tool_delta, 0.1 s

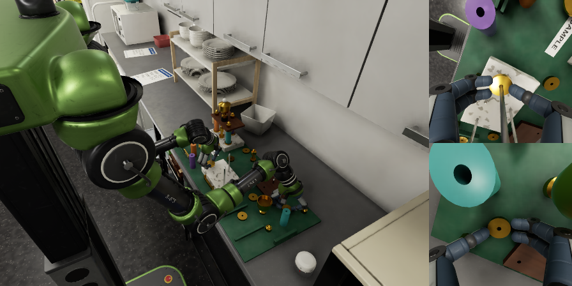R 282 839 640, 2 100 -2, -89 3 46, 32, tips 0 -26 130, 12 24 130, -12 24 130. L -22 790 852, 2 100 3, 65 -3 76, 24, tips 0 21 130, 12 -20 131, -12 -20 131. Base. Camera 1856, 0 62 78, 100 1 0

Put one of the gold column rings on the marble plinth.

R500500500500500500490t500505500i500495500m500495500 L500500500500500500497t500501500i500501500m500501500 B500500500
